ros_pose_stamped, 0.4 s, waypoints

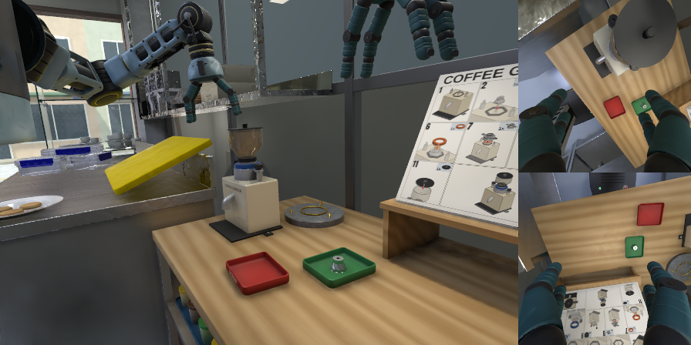R 564 -78 389, 0 0 -100, 0 100 0, 112, tips 19 -66 131, 19 66 131, -19 66 131, -19 -66 131. L 424 364 345, 11 1 -99, 92 -38 10, 105, tips 19 63 131, 19 -59 132, -19 -59 132, -19 59 132. Base. Camera 256 -387 324, 35 92 -18, 93 -36 -6
right_pose: {position: {x: 0.5642, y: -0.0779, z: 0.3890}, orientation: {x: 0.000, y: -1.000, z: 0.001, w: 0.001}}
right_gripper: {position: 0.1117}
right_thumb: {thumb_x: 0.0186, thumb_y: -0.0658, thumb_z: 0.1312}
right_index: {index_x: 0.0186, index_y: 0.0657, index_z: 0.1312}
right_middle: {middle_x: -0.0186, middle_y: 0.0657, middle_z: 0.1312}
right_ring: {ring_x: -0.0186, ring_y: -0.0657, ring_z: 0.1312}
left_pose: {position: {x: 0.4244, y: 0.3638, z: 0.3447}, orientation: {x: 0.830, y: 0.555, z: 0.051, w: 0.026}}
left_gripper: {position: 0.1052}
left_thumb: {thumb_x: 0.0186, thumb_y: 0.0626, thumb_z: 0.1309}
left_index: {index_x: 0.0186, index_y: -0.0589, index_z: 0.1316}
left_middle: {middle_x: -0.0186, middle_y: -0.0589, middle_z: 0.1316}
left_ring: {ring_x: -0.0186, ring_y: 0.0589, ring_z: 0.1316}
base: {forward: 0.0000, left: 0.0000, turn_left: 0.000}

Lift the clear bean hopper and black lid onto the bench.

right_pose: {position: {x: 0.5642, y: -0.0777, z: 0.3893}, orientation: {x: 0.000, y: -1.000, z: 0.000, w: 0.001}}
left_pose: {position: {x: 0.4742, y: 0.4131, z: 0.3629}, orientation: {x: 0.487, y: 0.866, z: 0.066, w: 0.087}}
left_gripper: {position: 0.1117}
left_thumb: {thumb_x: 0.0186, thumb_y: 0.0755, thumb_z: 0.1258}
left_index: {index_x: 0.0186, index_y: -0.0748, index_z: 0.1253}
left_middle: {middle_x: -0.0186, middle_y: -0.0748, middle_z: 0.1254}
left_ring: {ring_x: -0.0186, ring_y: 0.0748, ring_z: 0.1253}
base: {forward: -0.0001, left: 0.0000, turn_left: 0.000}
